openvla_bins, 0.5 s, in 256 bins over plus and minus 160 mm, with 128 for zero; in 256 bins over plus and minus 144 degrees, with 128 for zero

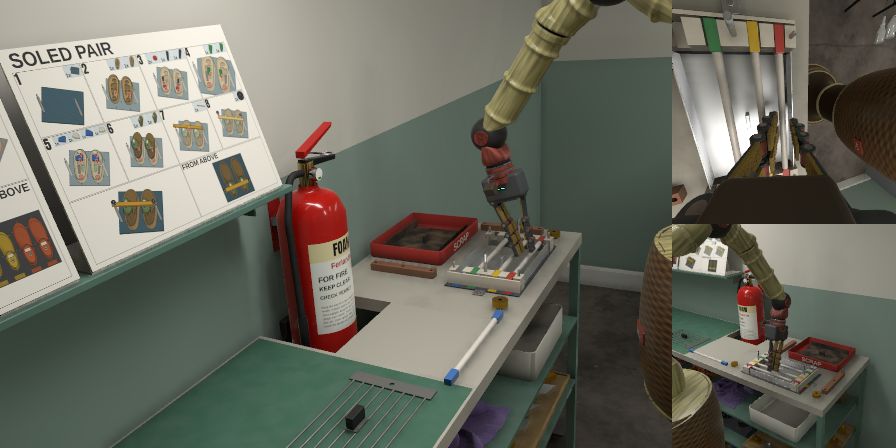R 447 50 1547, 34 93 15, 78 -18 -60, 18. Base. Camera 645, -9 -94 -32

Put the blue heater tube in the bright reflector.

90 138 56 131 126 133 35 128 128 128
